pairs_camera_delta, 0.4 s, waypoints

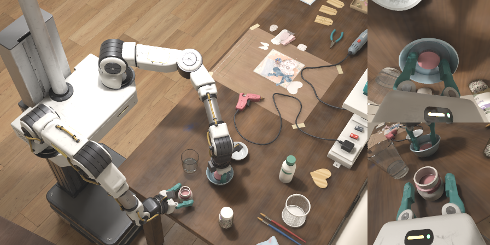R 0 259 1705, 79 -24 56, 55 68 -49, 63. L 133 189 1753, 2 58 82, 40 74 -53, 43. Camera 1573, -2 -57 -82

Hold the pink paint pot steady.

R: position x=+3 y=+1 z=+6 rotation rx=-0.1 ry=-0.4 rz=+0.4 | L: position x=+0 y=+3 z=+4 rotation rx=+0.4 ry=+0.2 rz=+0.0 grip=-3
